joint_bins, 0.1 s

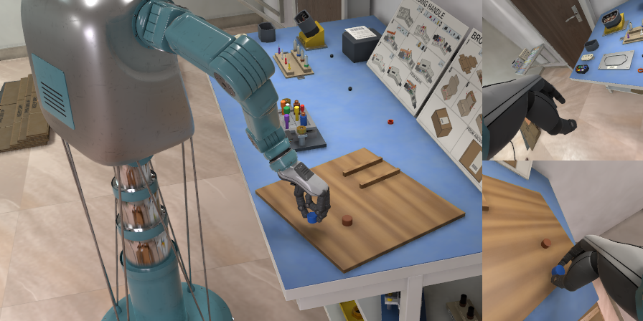R joints 63 102 -124 128 9 -66 143, 164 -536 49, 0 0 -100, 25 -97 0, 9, tips 15 29 124, 16 63 125, 6 43 65. L joints 71 101 -76 123 56 -62 64, 379 498 247, 0 0 -100, -87 -50 0, 26, tips 15 -18 124, 15 -75 125, 7 -43 74. Torso joints 424. Base. Camera -668 -1409 949, 51 69 -52, 77 -63 -8

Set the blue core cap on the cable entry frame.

132 123 138 140 141 110 123 0 128 128 128 128 128 128 128 128 128 128 128 128 128 128 128 128 70 128 128 128 128 128 128 128 128 128 128 128 128 128
